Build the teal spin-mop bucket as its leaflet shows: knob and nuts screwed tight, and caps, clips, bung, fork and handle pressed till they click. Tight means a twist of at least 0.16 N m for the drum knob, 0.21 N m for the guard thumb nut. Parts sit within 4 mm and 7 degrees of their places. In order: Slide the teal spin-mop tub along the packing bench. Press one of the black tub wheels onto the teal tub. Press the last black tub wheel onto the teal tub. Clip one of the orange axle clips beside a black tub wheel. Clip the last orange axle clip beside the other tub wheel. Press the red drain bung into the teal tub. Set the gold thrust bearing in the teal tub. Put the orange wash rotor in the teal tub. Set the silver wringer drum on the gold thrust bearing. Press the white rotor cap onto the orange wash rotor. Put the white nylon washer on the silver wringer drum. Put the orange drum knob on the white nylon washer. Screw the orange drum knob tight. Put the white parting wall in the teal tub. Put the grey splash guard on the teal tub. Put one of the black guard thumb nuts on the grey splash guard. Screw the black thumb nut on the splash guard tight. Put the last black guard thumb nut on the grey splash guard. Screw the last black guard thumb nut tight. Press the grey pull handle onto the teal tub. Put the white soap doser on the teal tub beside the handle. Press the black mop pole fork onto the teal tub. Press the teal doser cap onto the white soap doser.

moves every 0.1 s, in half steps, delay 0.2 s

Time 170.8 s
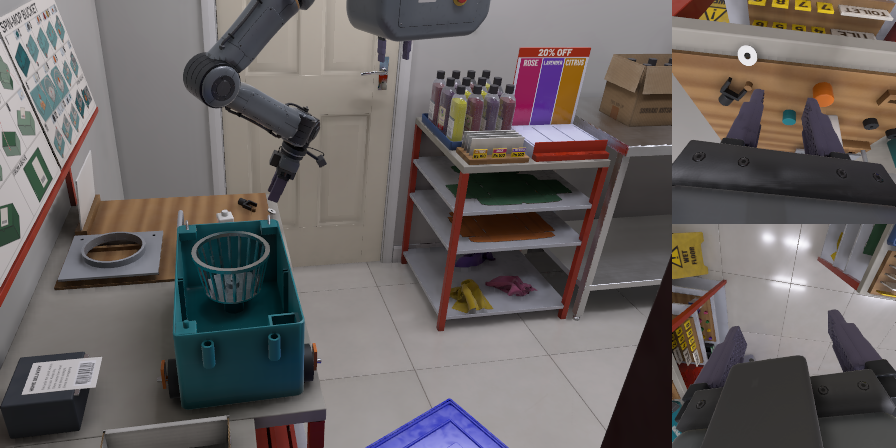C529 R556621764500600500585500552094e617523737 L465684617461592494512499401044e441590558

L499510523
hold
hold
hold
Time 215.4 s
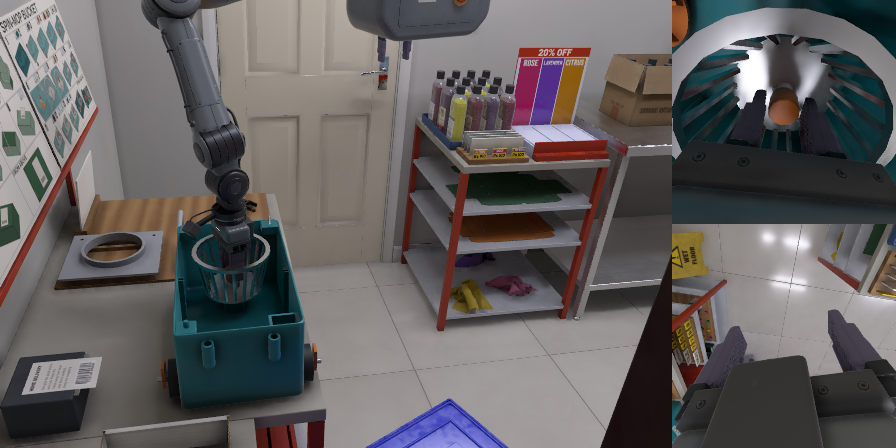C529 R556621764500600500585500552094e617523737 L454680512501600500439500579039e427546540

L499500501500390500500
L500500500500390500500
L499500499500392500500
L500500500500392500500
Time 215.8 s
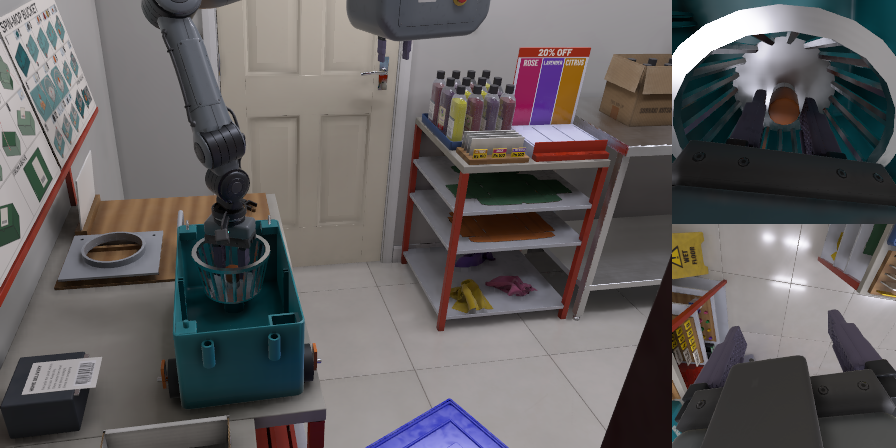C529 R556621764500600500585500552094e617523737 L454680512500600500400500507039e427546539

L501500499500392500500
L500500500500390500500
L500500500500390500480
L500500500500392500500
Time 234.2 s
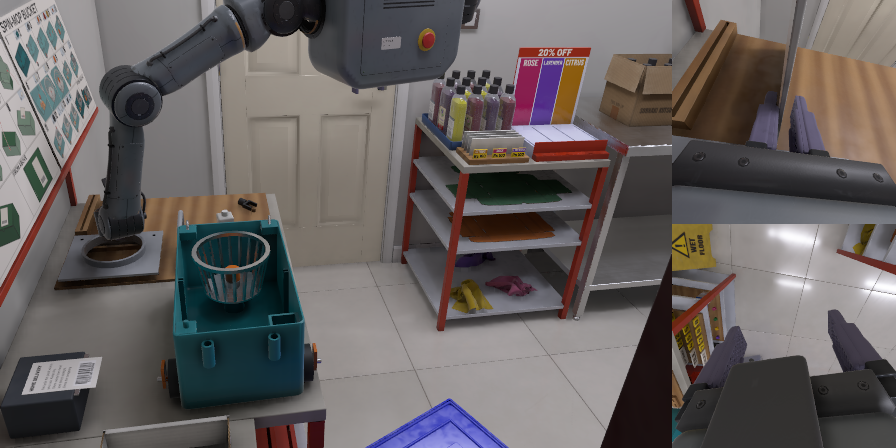C529 R534642739500600500585500553094e596543713 L372689591482540590598499520018e407588525

L500478500480500496500
L496470498476500494500
L499470499473500494500
L501468499472500496500
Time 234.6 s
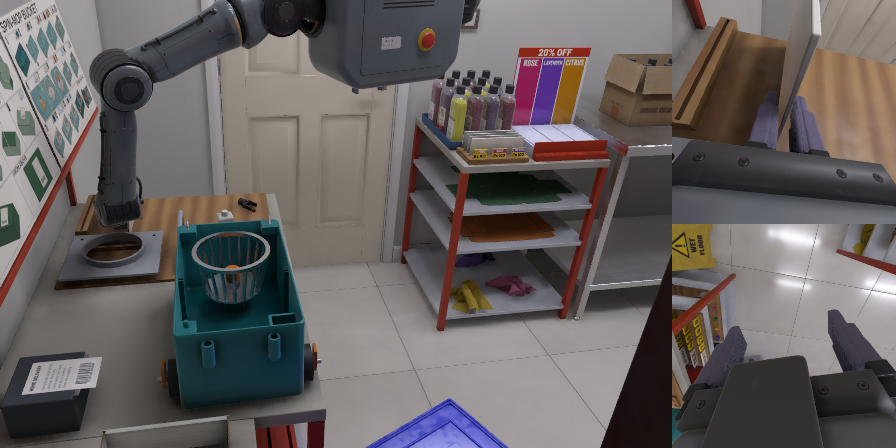C529 R534642739500600500585500553094e596543713 L372685591482549585598499520018e404581524

L501466499471500494500
L500464497472500493500
L500466497472502493500
L501468499471502494500
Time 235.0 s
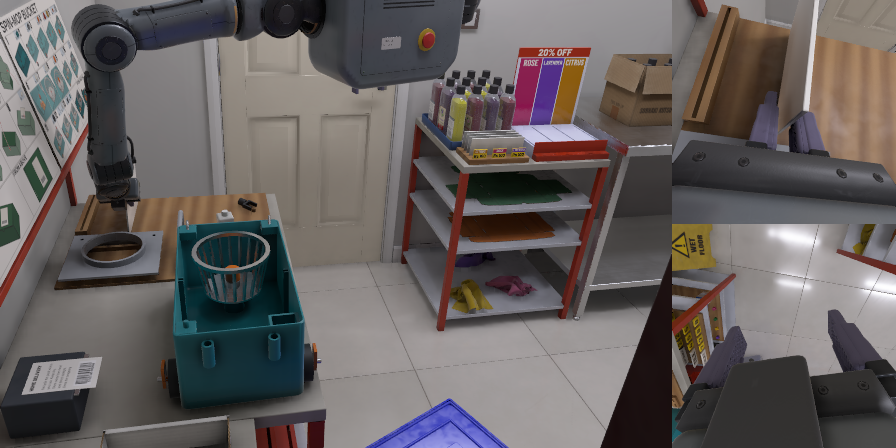C529 R534642739500600500585500553094e596543713 L372678590484567573598500521018e400561522

L499468501471500494500
L498474507472500493500
L496482517472502493500
L494490524471500494500
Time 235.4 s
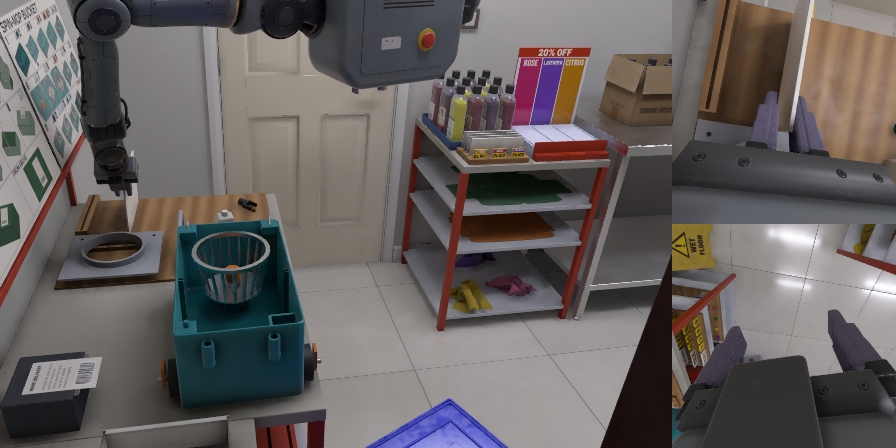C529 R534642739500600500585500553094e596543713 L372671590488582556598500521018e399547522

L494496532471500494500
L492498534471500494500
L492498534471500491500
L494498532471500491500
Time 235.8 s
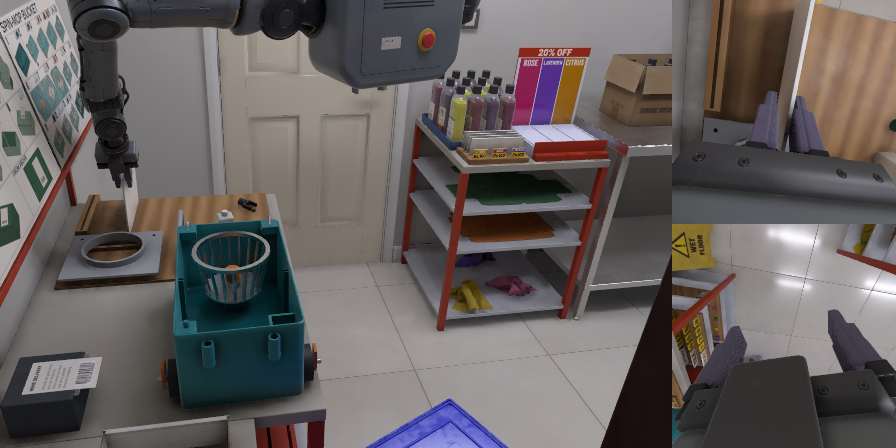C529 R534642739500600500585500553094e596543713 L371669596492592537598501520018e399548523

L494498532471500494500
L494498532471500494500
L494498532471500494500
L494498527476500494500
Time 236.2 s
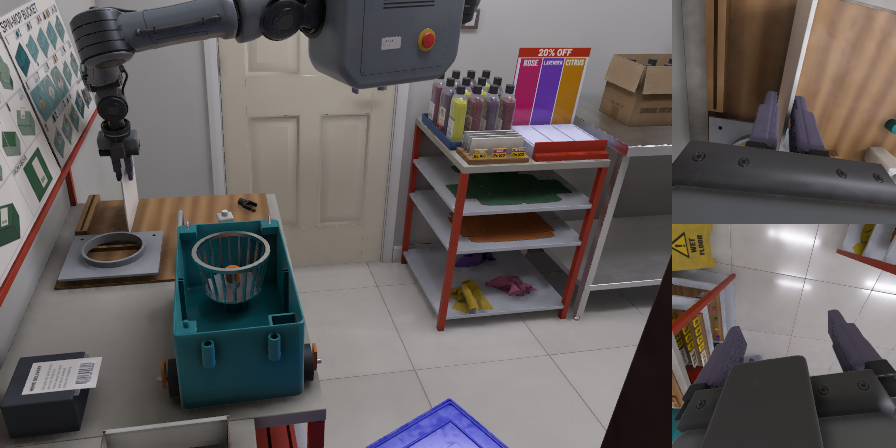C529 R534642739500600500585500553094e596543713 L369668604496599517598500520018e396563530

L498498518483500496482
L500500508490500498500
hold
hold
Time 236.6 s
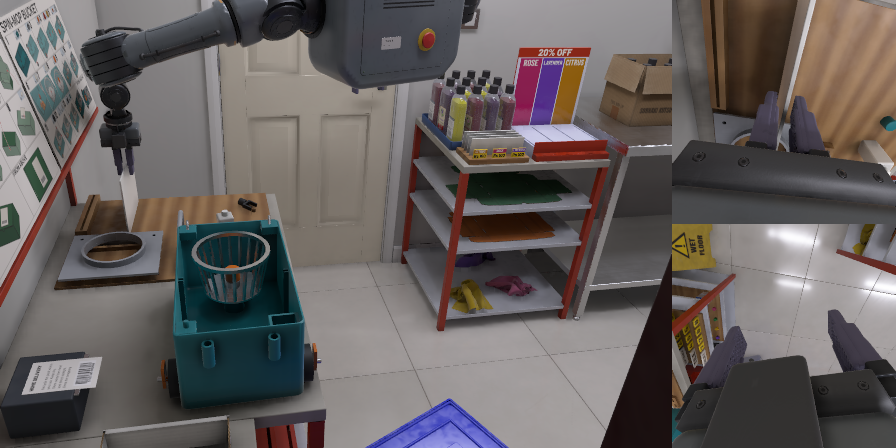C529 R534642739500600500585500553094e596543713 L368667609500600501598500520018e394576543

hold
hold
hold
hold
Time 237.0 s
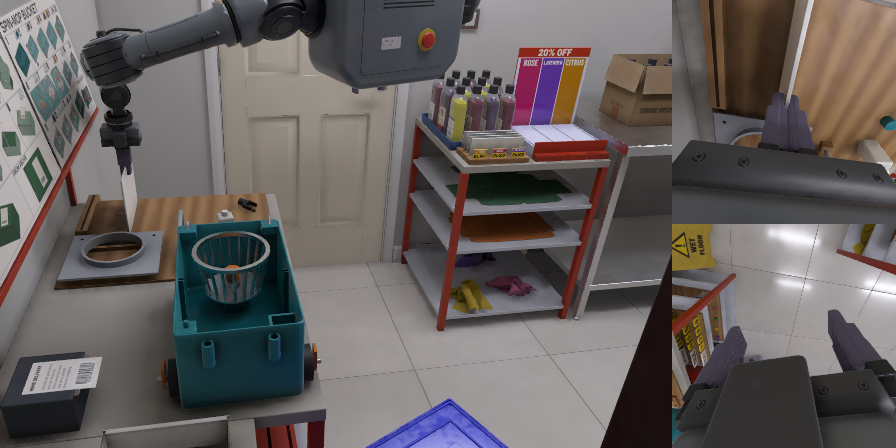C529 R534642739500600500585500553094e596543713 L368667609500600501598500520004e394577545

hold
L500486500e494484500
L500472500e493476498
L499468501e495480497
L500474500e496484498
L501484499
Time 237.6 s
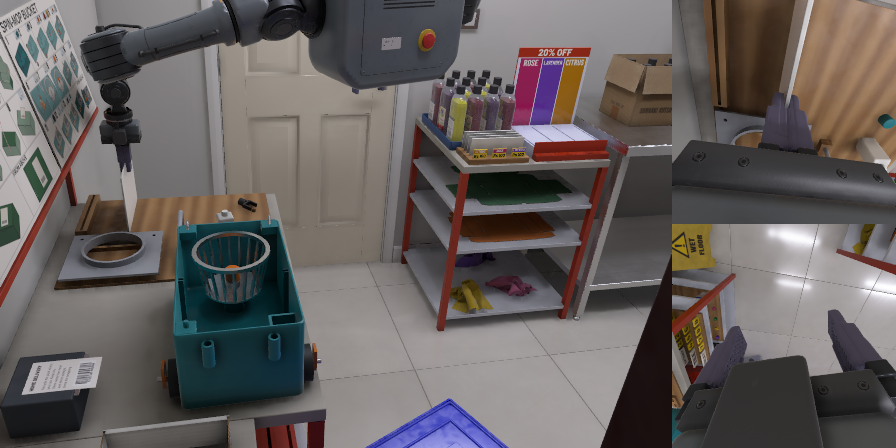C529 R534642739500600500585500553094e596543713 L368664609500600501598500520003e393574544

L500494500
hold
hold
L500498500
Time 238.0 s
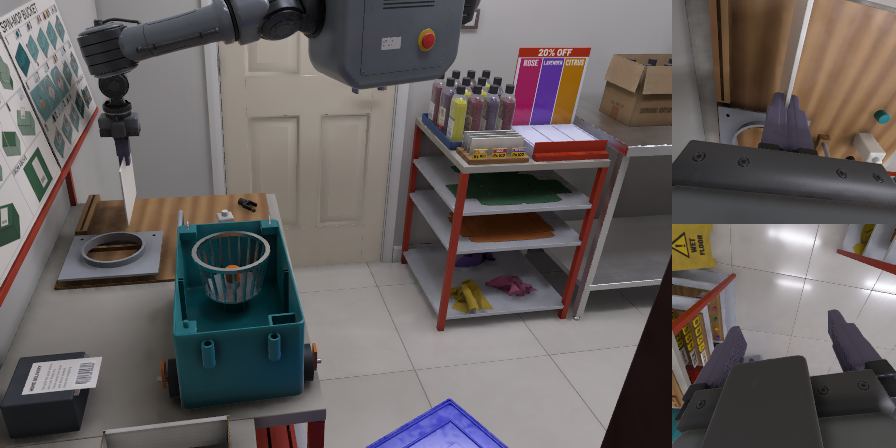C529 R534642739500600500585500553094e596543713 L368661609500600501598500520003e393572544

R500492500e500492500 L500492500e500492500
R500480500e500478500 L500480500e500480500
R499466501e500466500 L499466501e500466500
R500456500e500458500 L500454500e500458500
R500446500e501452499 L500446500e499452499
